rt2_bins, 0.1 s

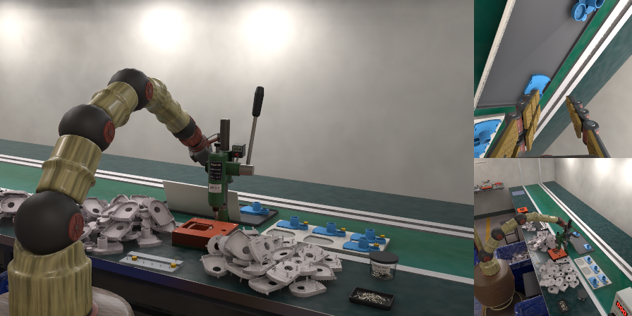R 971 91 152, 69 -21 -69, 67 54 51, 44. Base. Camera -725 -763 596, 89 42 -20, 43 -90 3

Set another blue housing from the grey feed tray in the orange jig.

0 135 119 121 105 133 138 170 128 128 128
